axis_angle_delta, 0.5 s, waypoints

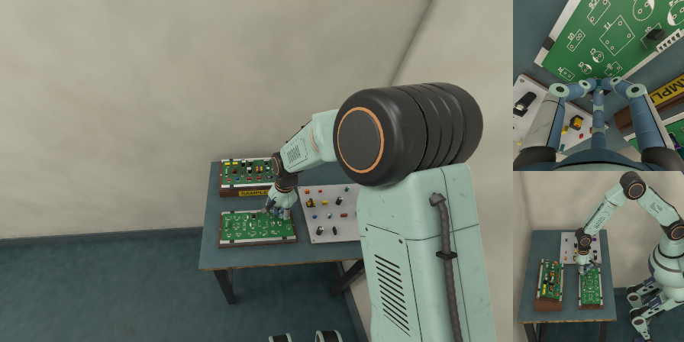R 451 90 38, 0 0 -100, 97 25 0, 10, tips 0 -12 146, 11 6 146, -12 7 146. Base. Camera 54 204 685, 68 -5 -73, -7 -100 0

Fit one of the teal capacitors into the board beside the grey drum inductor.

position: 0.0 0.0 -0.1; gripper: 2.4; thumb: 0.0 -0.7 0.0; index: 0.7 0.4 0.0; middle: -0.7 0.4 0.0
base: 0.0 0.0 0.0
